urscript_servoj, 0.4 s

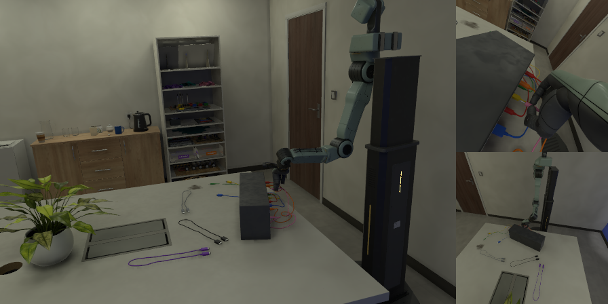R joints -83 12 85 -37 -106 110, 262 436 863, 5 9 -99, 85 -53 0, 0, tips 23 44 129, 25 65 131, 8 54 76, -13 52 68. Torso joints 762. Base. Camera -1240 1452 1574, 87 -42 -26, -45 -89 -5
servoj([-1.4531, 0.2145, 1.4751, -0.6432, -1.8451, 1.9184])
rq_move(255)
set_thumb([0.023, 0.044, 0.129])
set_index([0.025, 0.065, 0.131])
set_middle([0.008, 0.054, 0.076])
set_ring([-0.013, 0.052, 0.068])
set_torso([0.762])
set_base([0.000, 0.000, 0.0000])

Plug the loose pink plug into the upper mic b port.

servoj([-1.4380, 0.2556, 1.4206, -0.6387, -1.8310, 1.9075])
set_thumb([0.024, 0.054, 0.125])
set_index([0.028, 0.051, 0.120])
set_base([0.000, 0.000, -0.0004])
